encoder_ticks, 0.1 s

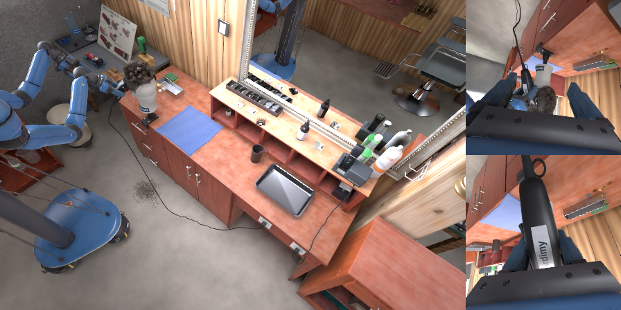R joints -22 34 90 -40 -98 49, 675 -125 1025, 52 -47 -71, 67 74 0, 51. L joints 8 39 82 53 -107 -64, 657 129 1046, 16 -75 -64, 98 21 0, 94. Torso joints 655. Base. Camera -101 -1161 2095, 53 19 -83, 44 -90 7
1794,2433,3072,1595,929,2610,51,2144,2488,2984,2650,834,1323,94,655,0,0,2048

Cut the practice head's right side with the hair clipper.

1801,2447,3077,1607,916,2610,42,2143,2487,2984,2650,834,1323,94,655,0,0,2048
